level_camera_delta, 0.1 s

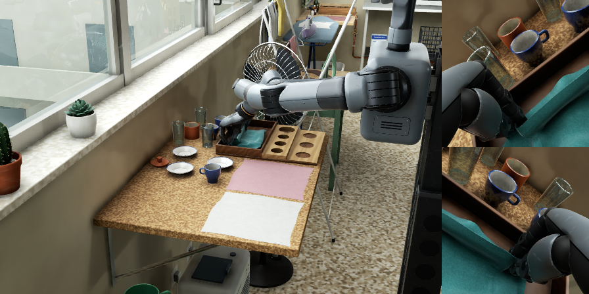R 96 763 2019, -1 100 -8, -97 1 24, 0, tips 13 46 123, 24 50 125, 6 56 126, -13 48 121. L 43 761 1867, 2 100 7, 94 0 -34, 0, tips 7 -48 120, 23 -38 120, 6 -58 128, -13 -48 121. Base. Camera 794, 0 39 92, 100 0 0

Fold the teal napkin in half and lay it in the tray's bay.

R501500500500500500503t503486501i501512500m500507499r499511500 L502500499500500500501t505514502i502476504m500496496r499487501
